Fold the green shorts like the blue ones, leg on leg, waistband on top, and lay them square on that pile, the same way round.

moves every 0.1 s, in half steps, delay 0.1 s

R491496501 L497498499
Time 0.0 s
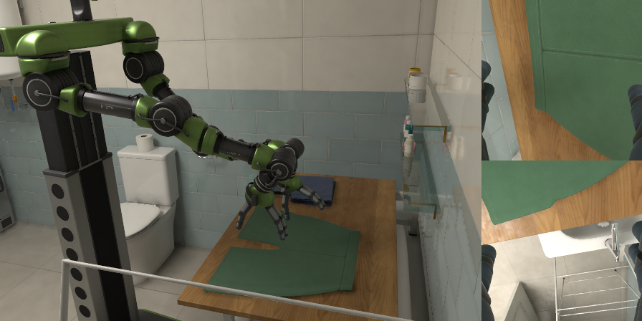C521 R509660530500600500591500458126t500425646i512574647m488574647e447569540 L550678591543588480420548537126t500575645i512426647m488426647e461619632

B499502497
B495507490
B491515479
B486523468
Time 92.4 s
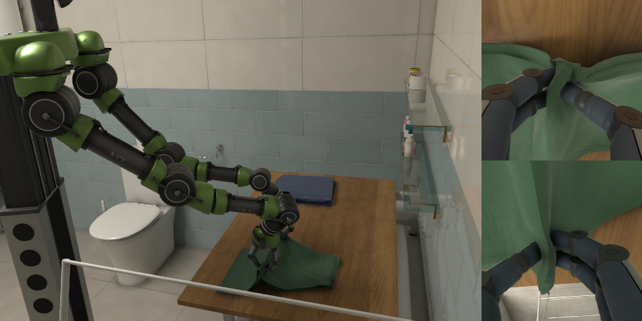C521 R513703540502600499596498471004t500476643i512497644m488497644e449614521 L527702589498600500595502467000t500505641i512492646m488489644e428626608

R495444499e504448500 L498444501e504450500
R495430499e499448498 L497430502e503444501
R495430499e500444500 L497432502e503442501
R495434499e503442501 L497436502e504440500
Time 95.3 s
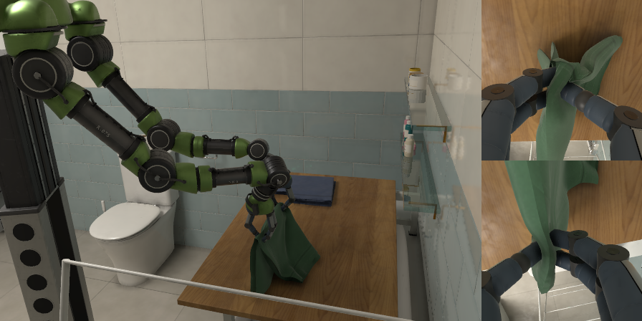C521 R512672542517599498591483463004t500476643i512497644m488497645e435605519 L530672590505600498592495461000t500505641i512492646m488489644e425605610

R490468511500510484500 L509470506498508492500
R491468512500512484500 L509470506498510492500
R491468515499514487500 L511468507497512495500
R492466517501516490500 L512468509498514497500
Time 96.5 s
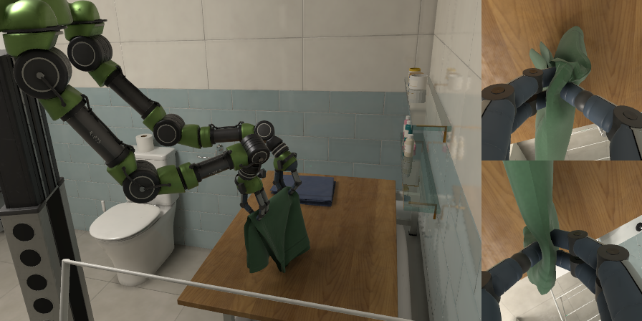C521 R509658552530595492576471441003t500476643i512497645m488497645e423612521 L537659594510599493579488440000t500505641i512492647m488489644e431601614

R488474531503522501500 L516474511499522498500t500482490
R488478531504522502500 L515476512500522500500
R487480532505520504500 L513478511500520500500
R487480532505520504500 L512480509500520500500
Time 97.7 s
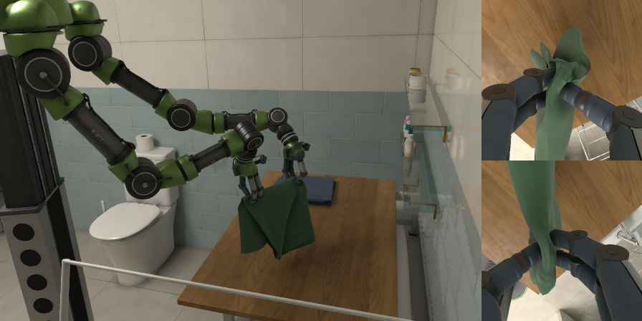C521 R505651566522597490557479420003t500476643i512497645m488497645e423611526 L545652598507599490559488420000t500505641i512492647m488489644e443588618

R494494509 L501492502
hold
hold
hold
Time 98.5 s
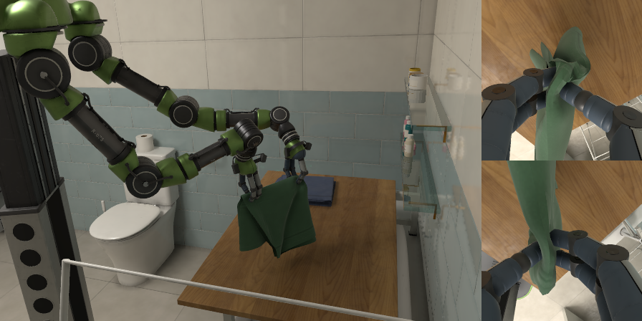C521 R505651567522597489555479420003t500476643i512497645m488497645e423611527 L545652598507599489557487419000t500505641i512492647m488489644e445586618

hold
hold
hold
hold
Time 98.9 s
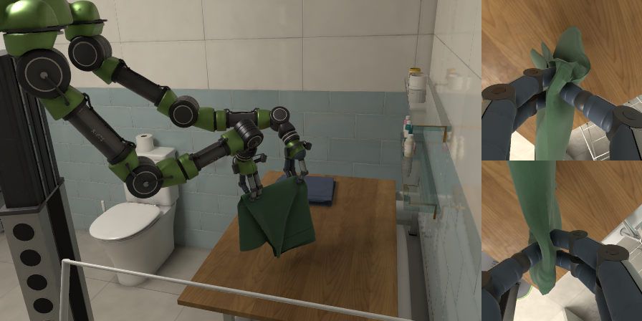C521 R505651567522597489555479420003t500476643i512497645m488497645e423611527 L545652598507599489557487419000t500505641i512492647m488489644e445586618

hold
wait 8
B500501499
B500505497
B500511493
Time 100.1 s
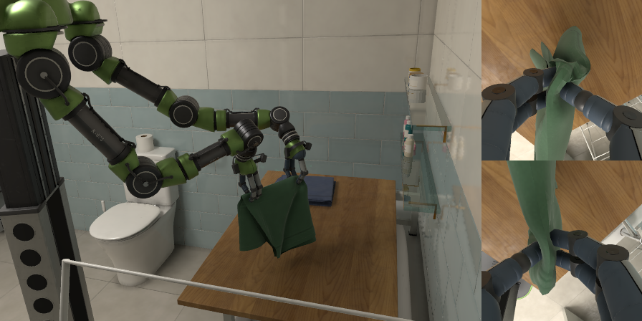C521 R505651567522597489555479419003t500476643i512497645m488497645e423611527 L545652598507599489557488419000t500505641i512492647m488489644e445586619

B500517490
B499522486
B499528483
B500533480
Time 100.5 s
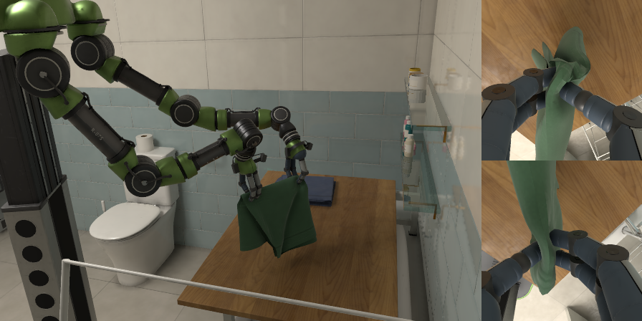C521 R504651569521597489552479418003t500476643i512497645m488497645e421611534 L545652599506599489554488417000t500505641i512492647m488489644e446586624

B500537478
B500541475
B500545472
B500549469
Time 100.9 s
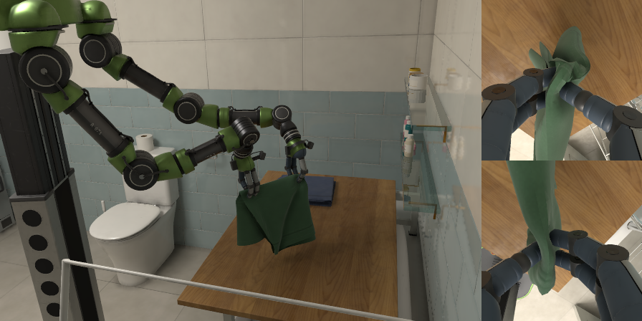C521 R503651576521597487546479414003t500476643i512497645m488497645e417611546 L546652602506599489548488413000t500505641i512492647m488489644e449586635

B500553467
B500557465
B501560463
B501562462
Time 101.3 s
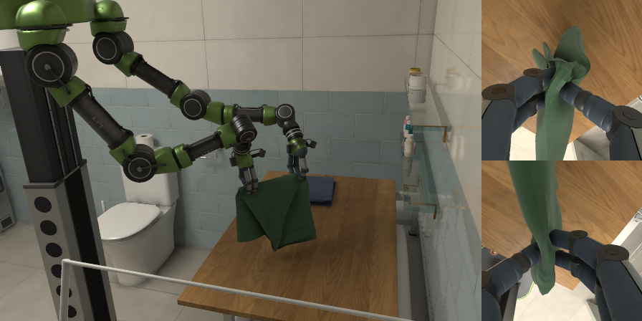C521 R502651585519597485536479409003t500476643i512497645m488497645e414611564 L548651606504599488537488408000t500505641i512492647m488489644e455586648

B501564461
B500566459
B501567458
B501567458
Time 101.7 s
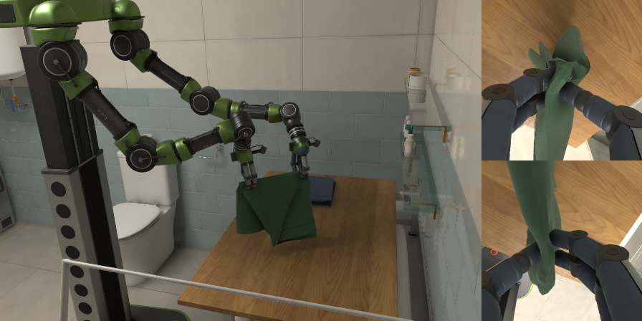C521 R503651594517597483526479406003t500476643i512497645m488497645e413611585 L551652610503599488527488405000t500505641i512492647m488489644e464586664

B501568458
B500568458
B501568458
B501566459
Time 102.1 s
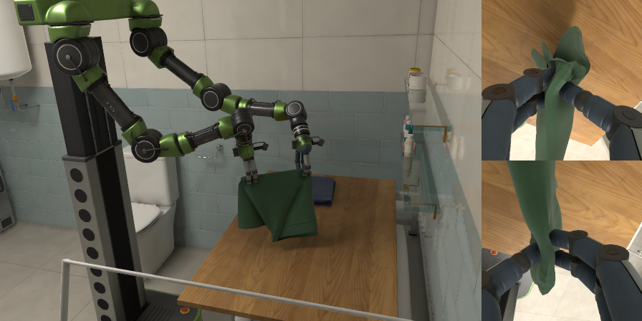C521 R504651604515597481514479403003t500476643i512497645m488497645e414611607 L554652614501599488515487402000t500505641i512492647m488489644e475586678

R497498499502500499500 B501565460
B500563461
B500561462
Li500525487 B501558464
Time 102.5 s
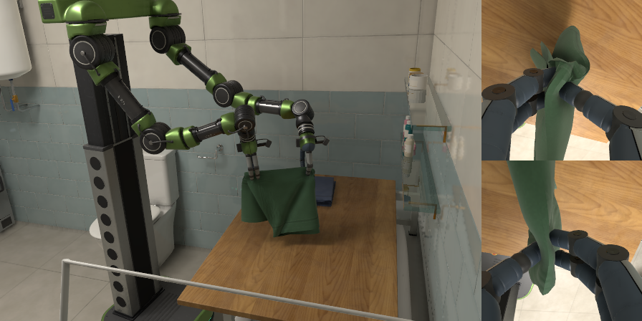C521 R507651614513597479502479402003t500476643i512497645m488497645e417611627 L558652618500599487503487401000t500505641i512492647m488489644e486586691

B501555466
B500552468
Lm500513494 B500548470
B500544473
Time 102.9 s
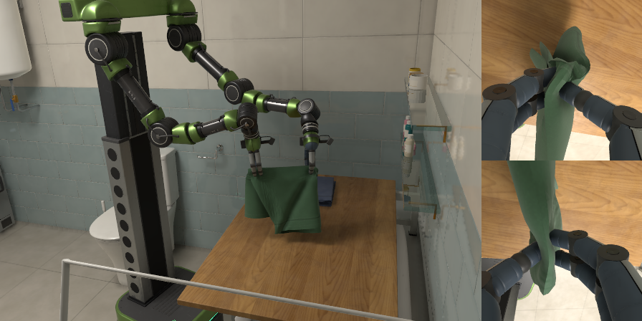C521 R510651622511597478492479403003t500476643i512497645m488497645e422611643 L561652621498599487493487401000t500505641i512493647m488489644e497586700

B500539476
B499535478
B500530481
B500525484
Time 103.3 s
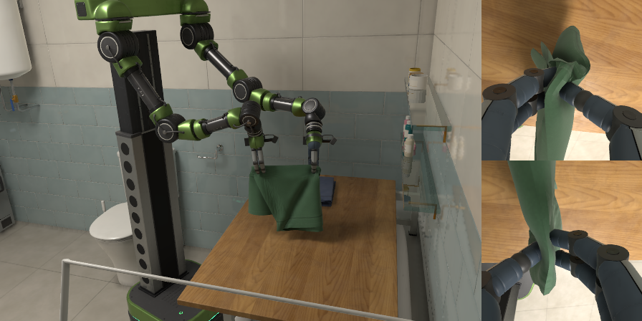C521 R513651627509597478484479403003t500476643i512497645m488497645e426611654 L564652622498599488485487402000t500505641i512493647m488489644e505586706

B500519488
B499514491
B500509495
hold
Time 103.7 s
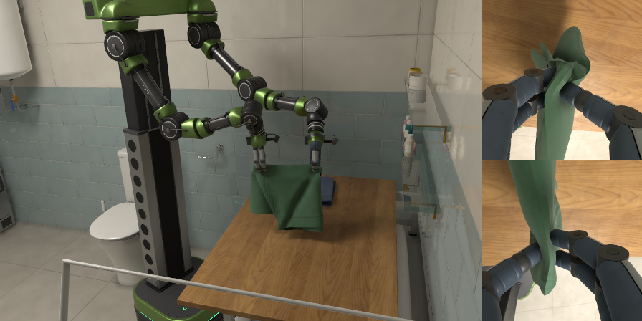C521 R514651629508597477482479404003t500476643i512497645m488497645e428611658 L565652623497599488482487402000t500505641i512493647m488489644e508586708

B500501500
B499501499
B499502499
B498503499
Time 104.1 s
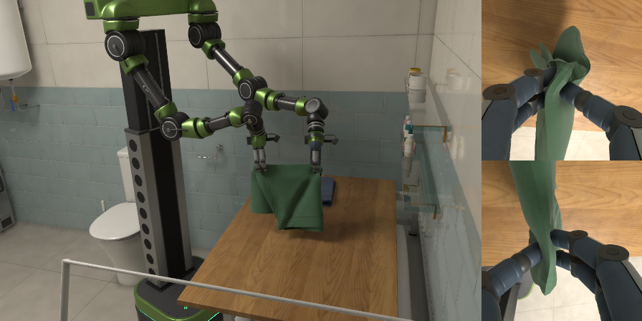C521 R514651629508597477481479404003t500476643i512497645m488497645e428611659 L565652622497599488482488402000t500505641i512493647m488489644e509586708

B498505499
B498506498
B498506498
B497506498
